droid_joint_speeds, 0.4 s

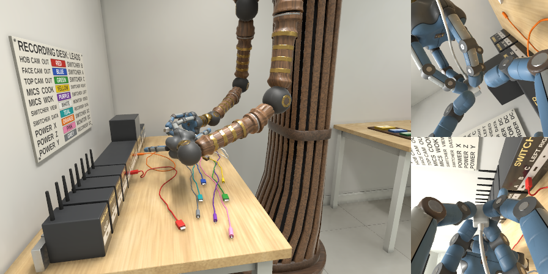R joints -78 -28 25 98 -122 -22 -3, 536 42 192, 81 58 -3, -39 52 -76, 17, tips 0 -19 179, 21 -1 178, 0 18 179, -18 0 178. L joints 0 -1 20 76 82 -103 -95, 507 109 157, 10 -99 -8, -22 5 -97, 25, tips 0 22 162, 144 0 159, 0 -22 162, -142 0 161. Torso joints 599. Base. Camera 535 1170 436, -14 -96 -25, -99 15 -3

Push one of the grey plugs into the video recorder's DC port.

[0.57, 0.45, -0.40, -0.23, 0.31, -0.29, -1.01, 0.99, 0.000, 0.005, -0.004, -0.002, -0.003, 0.000, -0.007, -0.007, -0.004, 0.007, 0.005, -0.002, 0.13, -0.09, 0.14, 0.51, -0.48, -0.01, 0.49, 0.89, 0.000, 0.001, 0.005, 0.008, 0.000, -0.008, 0.000, -0.004, 0.006, -0.004, 0.000, -0.004, 0.000, 0.000, 0.000, 0.000]
